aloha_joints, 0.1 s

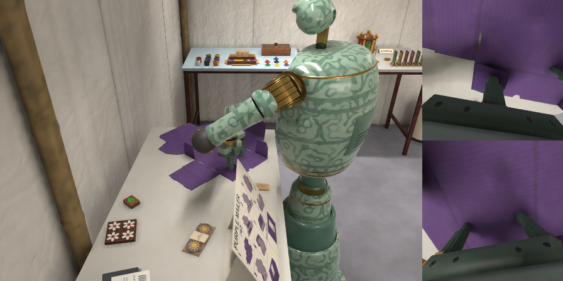R joints 55 1 -85 64 80 -92 6, 423 23 15, 0 0 -100, 100 -5 0, 100. L joints 51 39 -88 108 82 -94 97, 327 157 34, -6 0 -100, -6 -100 0, 0. Torso joints 418. Base. Camera -538 1195 982, 59 -62 -51, -74 -68 -3
[0.897, 0.679, -1.541, 1.882, 1.426, -1.637, 1.695, 0.00, 0.960, 0.024, -1.487, 1.125, 1.403, -1.601, 0.102, 0.91, 0.418, 0.000, 0.000, 0.000]

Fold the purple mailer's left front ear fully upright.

[0.868, 0.661, -1.541, 1.830, 1.387, -1.596, 1.656, 0.00, 0.950, 0.019, -1.488, 1.094, 1.394, -1.577, 0.078, 0.92, 0.417, 0.000, 0.000, 0.000]
